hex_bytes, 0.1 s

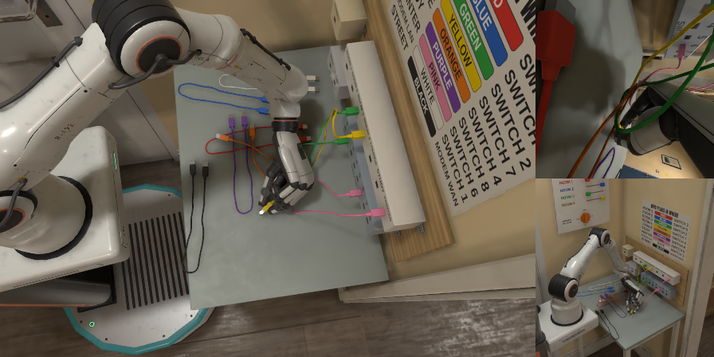R -6 902 241, -56 59 -58, 73 3 -68, 0, tips 21 51 177, 23 80 179, 9 62 94, -14 58 83, -30 58 75. Camera 920, -1 95 32, 100 1 0

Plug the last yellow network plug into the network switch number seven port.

7ED7FF7F0801811804FED80080080080D7F380080180C7F1800800800800800800
